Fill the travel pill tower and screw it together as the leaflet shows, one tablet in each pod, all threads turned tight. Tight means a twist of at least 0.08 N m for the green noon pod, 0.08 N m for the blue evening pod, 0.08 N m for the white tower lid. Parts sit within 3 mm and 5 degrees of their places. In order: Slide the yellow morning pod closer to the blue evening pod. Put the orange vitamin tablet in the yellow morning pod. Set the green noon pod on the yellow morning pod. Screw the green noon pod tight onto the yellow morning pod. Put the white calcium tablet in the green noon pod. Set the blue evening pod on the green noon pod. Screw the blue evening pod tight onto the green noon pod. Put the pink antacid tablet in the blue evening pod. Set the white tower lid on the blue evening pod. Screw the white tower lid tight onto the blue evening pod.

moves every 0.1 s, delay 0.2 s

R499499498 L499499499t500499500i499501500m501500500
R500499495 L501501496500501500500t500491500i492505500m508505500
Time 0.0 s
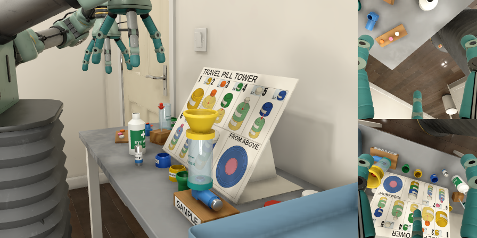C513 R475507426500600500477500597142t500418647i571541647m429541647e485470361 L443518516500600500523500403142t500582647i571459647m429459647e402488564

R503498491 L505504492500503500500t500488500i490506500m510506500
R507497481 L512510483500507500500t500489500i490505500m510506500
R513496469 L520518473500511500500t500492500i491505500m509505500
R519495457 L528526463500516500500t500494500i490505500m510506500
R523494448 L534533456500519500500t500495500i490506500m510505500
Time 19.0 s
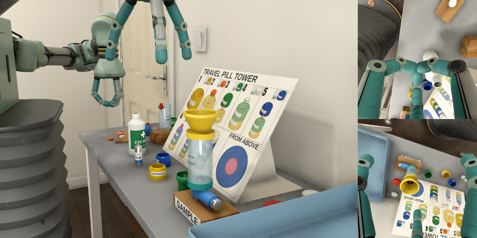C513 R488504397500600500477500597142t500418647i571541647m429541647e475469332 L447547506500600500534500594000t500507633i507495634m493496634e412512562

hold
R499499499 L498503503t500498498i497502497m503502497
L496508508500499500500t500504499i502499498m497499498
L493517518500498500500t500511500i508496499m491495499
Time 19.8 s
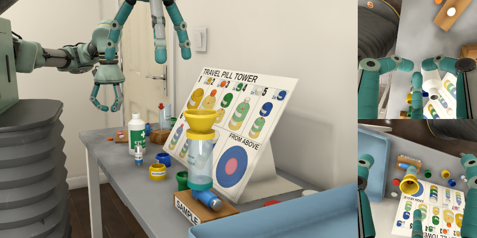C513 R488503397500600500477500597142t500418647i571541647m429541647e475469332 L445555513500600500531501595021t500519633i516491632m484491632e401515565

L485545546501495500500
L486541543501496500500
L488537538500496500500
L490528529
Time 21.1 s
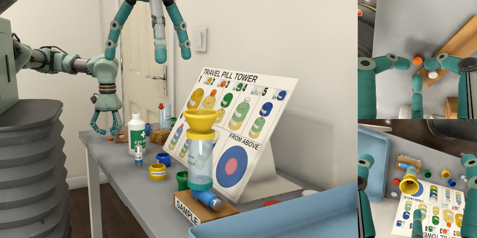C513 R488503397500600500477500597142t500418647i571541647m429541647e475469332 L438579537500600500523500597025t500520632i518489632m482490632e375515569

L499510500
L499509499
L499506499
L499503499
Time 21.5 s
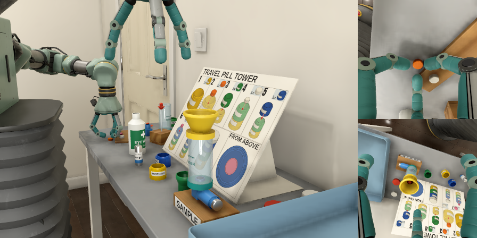C513 R488503397500600500477500597142t500418647i571541647m429541647e475469332 L438582538500600500523500597025t500520632i518489632m482490632e375516569

hold
hold
hold
Lt500495500i496502500m504502500
hold
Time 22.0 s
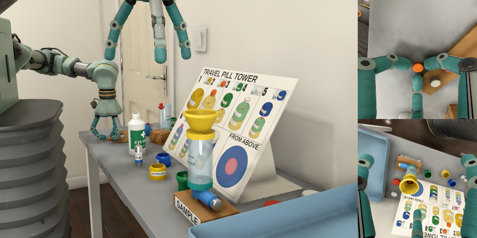C513 R488503397500600500477500597142t500418647i571541647m429541647e475469332 L438583538500600500523500597025t500520632i518489632m482490632e375516569

Lt500495500i496502500m504502500
Lt500496500i496502500m504503500
Lt500496500i496503500m504503500
Lt500496500i496503500m504503500
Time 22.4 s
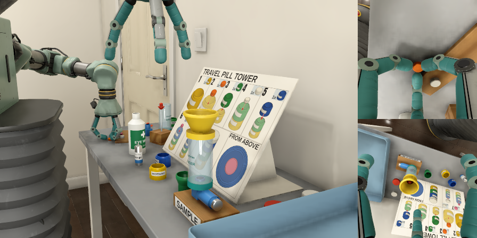C513 R488503397500600500477500597142t500418647i571541647m429541647e475469332 L438583538500600500523500597013t500514632i513492632m487493632e375516569

Lt500501500i500501500m501500500
Lt500499498i497501497m503501497
hold
Lt500497499i496501498m504502498
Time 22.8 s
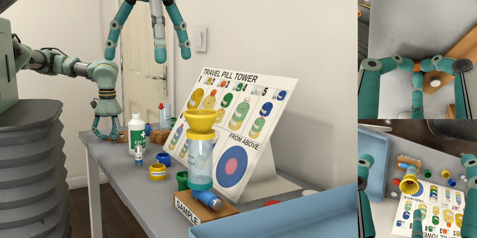C513 R488503397500600500477500597142t500418647i571541647m429541647e475469332 L438583538500600500523500597012t500514633i513493633m488493633e375516569

Lt500497499
hold
Li496502498
hold
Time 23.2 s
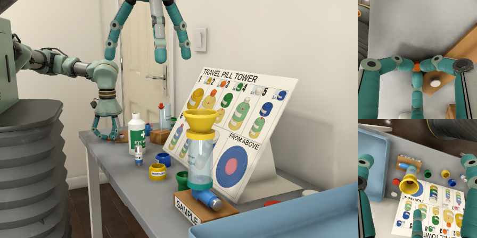C513 R488503397500600500477500597142t500418647i571541647m429541647e475469332 L438583538500600500523500597012t500513633i512493633m488493633e375516569

L500498499
L500495498
L500491497
L502481491500501500500
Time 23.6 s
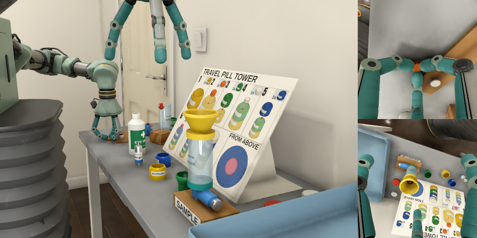C513 R488503397500600500477500597142t500418647i571541647m429541647e475469332 L438583537500600500523500597012t500513633i512493633m488493633e375516569

L504471483500503500500
L508460472500505500500
L512451462500506500500
L514445455500507500500
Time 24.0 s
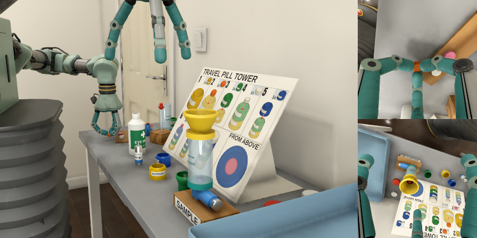C513 R488503397500600500477500597142t500418647i571541647m429541647e475469332 L439575533500600500526500597012t500513633i512493633m488493633e378516569

L515443450500508501500
L516446447500509501500
L517452443500510500500
L519463439500510500500
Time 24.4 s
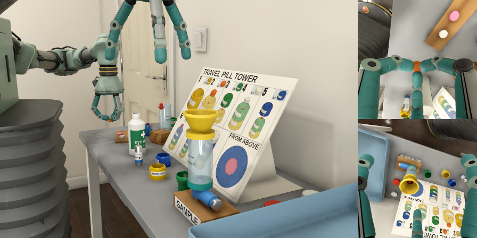C513 R488504397500600500477500597142t500418647i571541647m429541647e475469332 L444557518500600500534500594012t500513633i512493633m488493633e397516566

L521474435500511500500e579485467
L527485433500512501500e578487460
L532493433500512500500
L538501435499512500500
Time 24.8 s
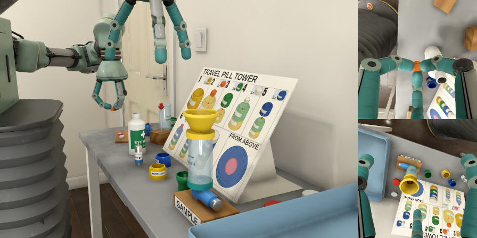C513 R488503397500600500477500597142t500418647i571541647m429541647e475469332 L452548497500600500545500589012t500513633i512493633m488493633e423511556

L542508438499512500500
L543518443499512500500
L543528447500511499500m504503497
L541537451500510499500
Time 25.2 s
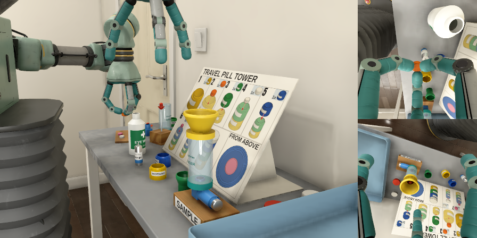C513 R488504397500600500477500597142t500418647i571541647m429541647e475468332 L465550476499600500557500582012t500513633i512493633m488493633e444511539

L539543454500510499500
L536544459499509499500
L531541464499508499500
L524531473499506499500
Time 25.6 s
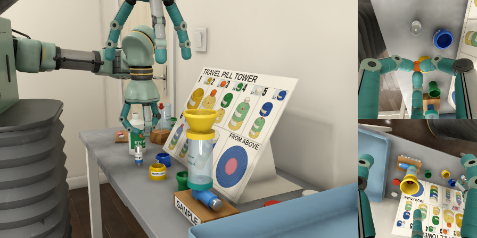C513 R488504397500600500477500597142t500418647i571541647m429541647e475468332 L479563460499600500567500575012t500513633i512493633m488493633e454518524

L515522481500504499500
L508511490
hold
hold
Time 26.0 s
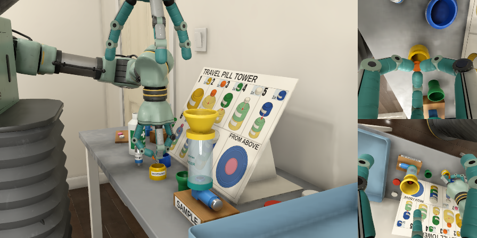C513 R488504396500600500477500597142t500418647i571541647m429541647e475468332 L486572452500600500571500571012t500513633i512493633m488493633e458523516

hold
L499499501
hold
L499499502
L498499503
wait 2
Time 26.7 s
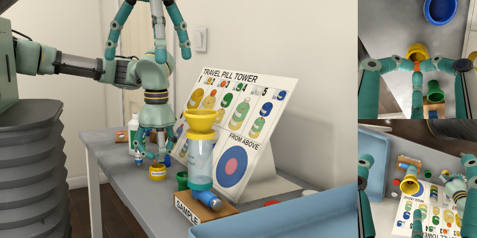C513 R488504396500600500477500597142t500418647i571541647m429541647e475469332 L486572452500600500571500571012t500513633i512493633m488493633e458523516

L499499501
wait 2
L499503500
L500508500
L500511500
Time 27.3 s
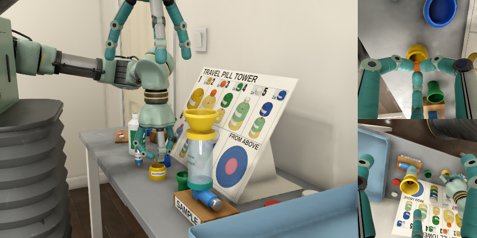C513 R488504396500600500477500597142t500418647i571541647m429541647e475469332 L486572453500600500571500571012t500513633i512493633m488493633e457523516

L500510500
L499507500
hold
hold
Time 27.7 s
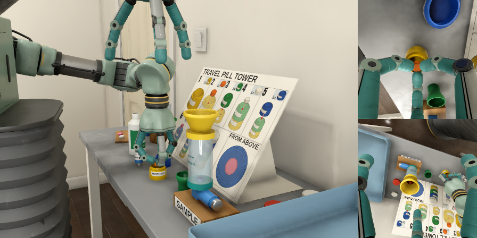C513 R488504397500600500477500597142t500418647i571541647m429541647e475469332 L486576453500600500571500571012t500513633i512493633m488493633e457525516

Lt500498499i497501498
Lt500499500i499500500m501501499
Lt500501500i501500500m499500500
Lt500502500i502499500m498499500
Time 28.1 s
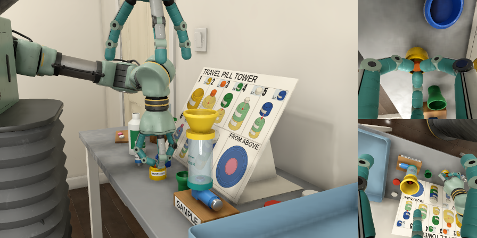C513 R488504397500600500477500597142t500418647i571541647m429541647e475469332 L486577453500600500571500571012t500513633i512493633m488493633e457526516

Lt500504500i503498500m496498500
Lt500508500i506496500m493496500
Li505497500m495496500
hold
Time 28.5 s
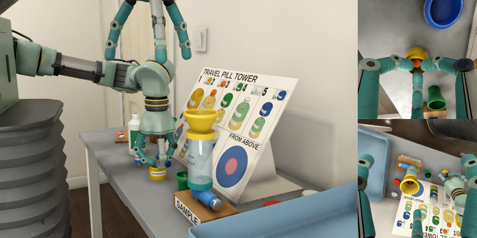C513 R488504397500600500477500597142t500418647i571541647m429541647e475469332 L486577453500600500571500571017t500516633i514491633m485492633e457526516

hold
hold
L499498501t500503500i503499500m497499500
L499493501t500509501i508496500m492496500
L499486501t500509500
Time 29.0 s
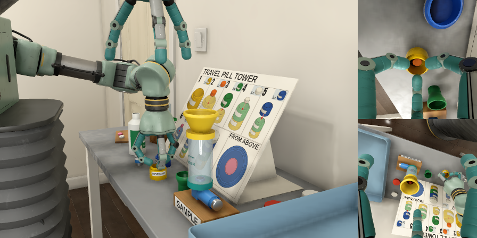C513 R488504397500600500477500597142t500418647i571541647m429541647e475469332 L486577453500600500571500571028t500522633i519489633m481489633e457526516

L499479500
L498476500t500502499
L498481500
hold
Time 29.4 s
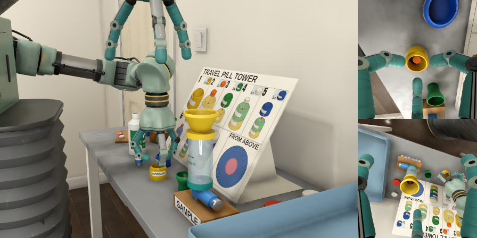C513 R488504397500600500477500597142t500418647i571541647m429541647e475469332 L486572453500600500571500571045t500531633i526485633m474485633e458522516

hold
hold
hold
hold
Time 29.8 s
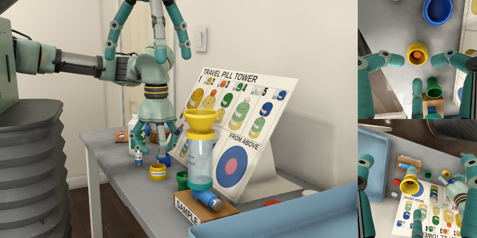C513 R488504397500600500477500597142t500418647i571541647m429541647e475469332 L486569453500600500571500571046t500531633i527485633m473485633e458520516

Lt500505505i506497505m495497505
Lt500520513i519489513m481489513
Lt500539514i530483514m470483514
Lt500540508i534480508m466480508
Lt500528501
Lt500514498i515491498m485491498
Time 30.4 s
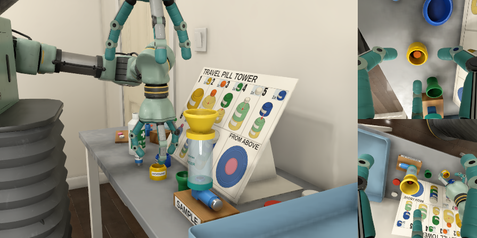C513 R488504397500600500477500597142t500418647i571541647m429541647e475469332 L486569453500600500571500571114t500568648i556468648m444468648e458520516

hold
hold
Lt500501500
hold
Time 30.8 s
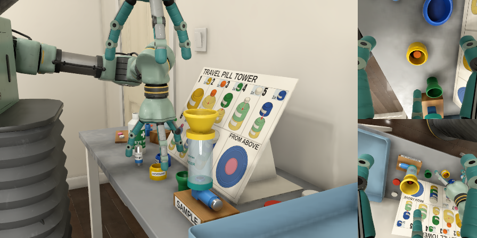C513 R488504397500600500477500597142t500418647i571541647m429541647e475469332 L486569453500600500571500571142t500581646i570460647m430460647e458520516

L499498502t500493500i495503500m505503500
L498494506500499500500t500487500i489506500m511506500
L496487514500497500500t500488500i490506500m510506500e495496512
L492476526500493500500t500491500i490506500m510506500e491491521
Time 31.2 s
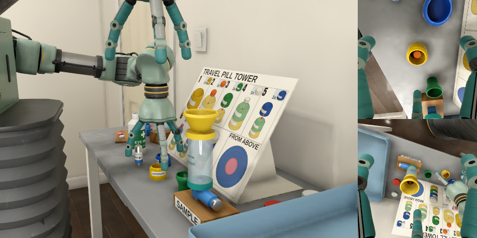C513 R488504396500600500477500597142t500418647i571541647m429541647e475469332 L486569453500600500571500571133t500575647i565463647m435463647e458520517

L489466539500489500500t500494500i490506500m510506500
L486456550500486500500t500495500i490506500m510506500
L485450558500483500500t500495500i490506500m510506500
L483449563500482500500t500494500i490506500m510506500
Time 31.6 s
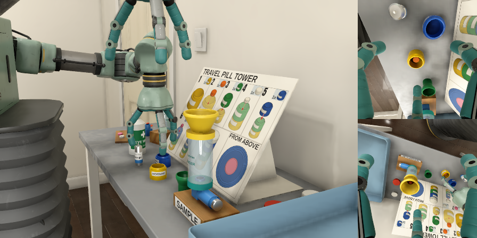C513 R488504397500600500477500597142t500418647i571541647m429541647e475469332 L483557466500600500561500579104t500564647i551471647m449471647e454515526

L482452566500481500500t500492500i490506500m510506500
L481461570500480500500t500491500i490506500m510506500
L481471574500479501500t500491500i490506500m510506500
L479483577500478501500t500491500i490505500m510506500
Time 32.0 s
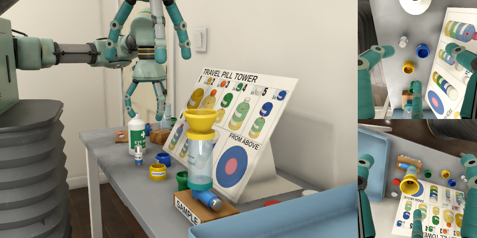C513 R488504397500600500477500597142t500418647i571541647m429541647e475469332 L478544485501600500545500589082t500555647i540477647m460477647e442505542

L478491580500478501500t500491500i495502500m505503500
L478497582500477500500t500489500i496502500m504502500
L478499583500477500500t500488500
L478501583501476500500t500494498i490506497m510506497
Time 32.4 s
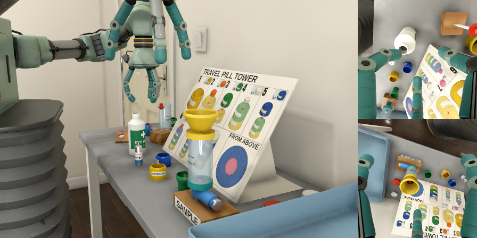C513 R488504397500600500477500597142t500418647i571541647m429541647e475469332 L471540515500600499517501598060t500541647i532481647m468482647e422502557

L478502582501476500500t500497500i499501500m501500500
L479504582501476500500t500498500m499499500
L479506580501477500500
L480506574501479500500
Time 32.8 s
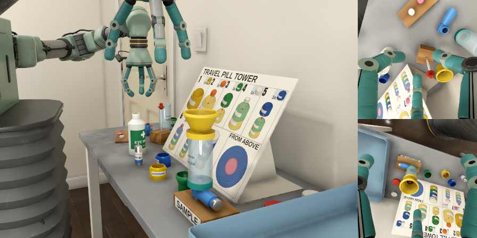C513 R488503397500600500477500597142t500418647i571541647m429541647e475469332 L465540539500600499493501600052t500536646i528484646m472483646e403502566

L482506564501482500500
L487504548501486500500
L491502532501490500500
L495500517
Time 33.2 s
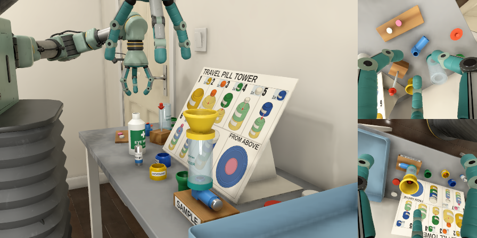C513 R488503397500600500477500597142t500418647i571541647m429541647e475469332 L459543562500600500472500596053t500535646i530483647m470483646e392502568

hold
hold
hold
hold
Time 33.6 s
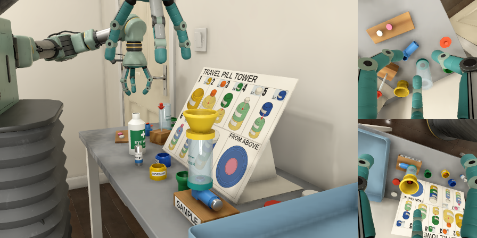C513 R488503397500600500477500597142t500418647i571541647m429541647e475469332 L458543567500600500467500594053t500535646i530483647m470483646e390503568

hold
hold
L499498497
L499498496
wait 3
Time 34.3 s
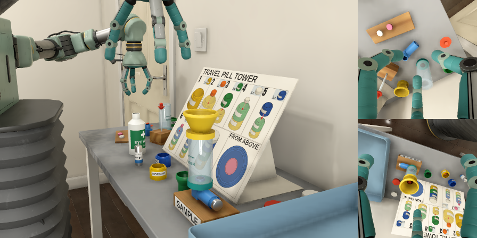C513 R488503397500600500477500597142t500418647i571541647m429541647e475469332 L458543566500600500467500594053t500535646i530483647m470483646e390503568

hold
B506502493
B517505479
B529508466
B534509461
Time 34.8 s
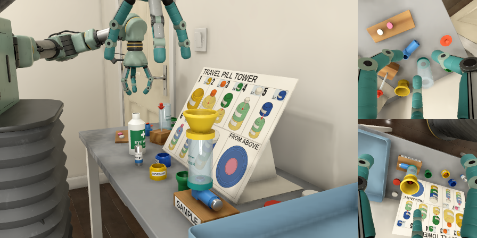C513 R489503394501600500481500598142t500418647i571541647m429541647e476469331 L466542565501600500471500596053t500535646i530483647m470483646e397503570

B530508465
B519505478
hold
hold
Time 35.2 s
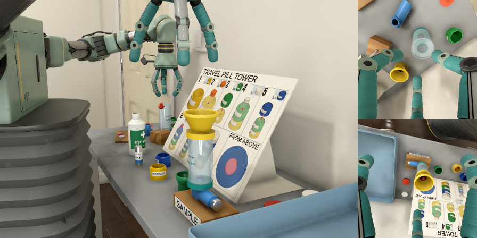C513 R501505392499600499490500599142t500418647i571541647m429541647e477469328 L492545563499600500479500598053t500535646i530483647m470483646e422503573

hold
hold
hold
hold
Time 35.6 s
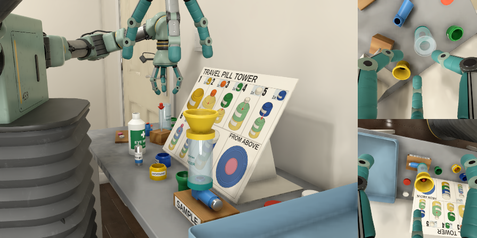C513 R496503390501600500489500599142t500418647i571541647m429541647e477469328 L487542562501600500479500598053t500535646i530483647m470483646e421502573

hold
hold
hold
hold
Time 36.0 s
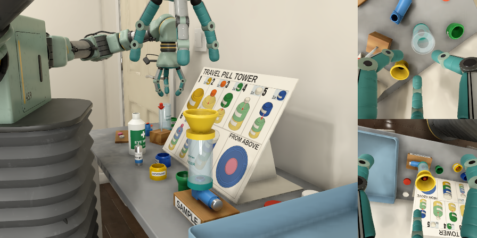C513 R499504391499600500489500599142t500418647i571541647m429541647e477469328 L490544562500600500479500598053t500535646i530483647m470483646e422503573

hold
hold
L501499505
L501498513
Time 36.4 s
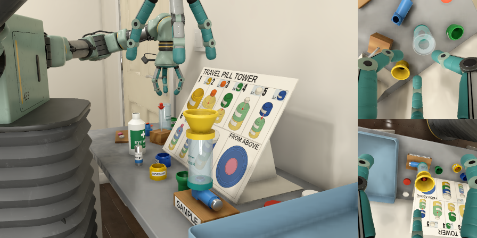C513 R498503391500600500489500599142t500418647i571541647m429541647e477469328 L489543562500600500479500598053t500535646i530483647m470483646e422503573

L502498527
L503501539
L505510548
L506522550
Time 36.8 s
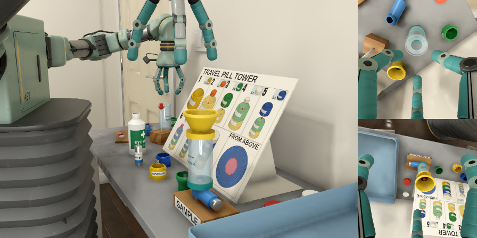C513 R498503391500600500489500599142t500418647i571541647m429541647e477469328 L490543569500600500479500598053t500535646i530483647m470483646e422502573

R499499499 L505538544
L504550535
L502555525
L501553519
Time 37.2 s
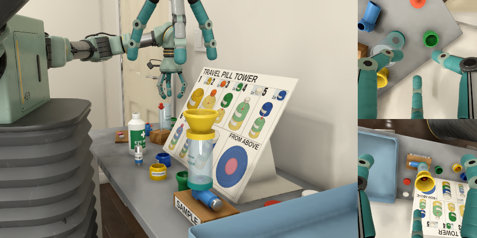C513 R498503391500600500489500599142t500418647i571541647m429541647e477469328 L492554585500600500479500598053t500535646i530483647m470483646e423505572

L500541513
L500529508
L500515504
hold
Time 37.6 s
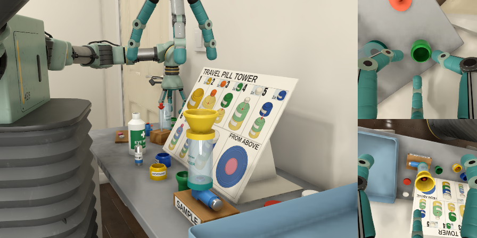C513 R498503391500600500489500599142t500418647i571541647m429541647e477469328 L493570590500600500479500598053t500535646i530483647m470483646e424511572

hold
hold
L498503500
L498507501
L498512502
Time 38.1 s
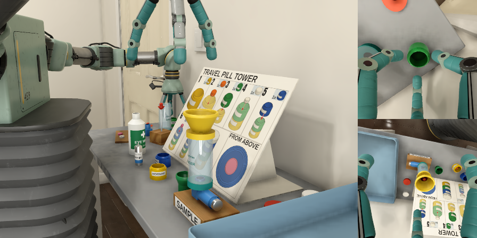C513 R498503391500600500489500599142t500418647i571541647m429541647e477469328 L493572591500600500479500598053t500535646i530483647m470483646e425512572

L498513500
L499512499
L499509499
L499505499
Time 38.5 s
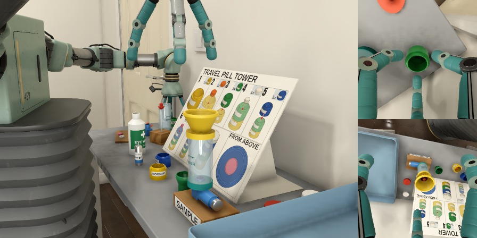C513 R498503391500600500489500599142t500418647i571541647m429541647e477469328 L493576592500600500479500598053t500535646i530483647m470483646e425514571

hold
hold
hold
Lt500495500i495503500m504502500
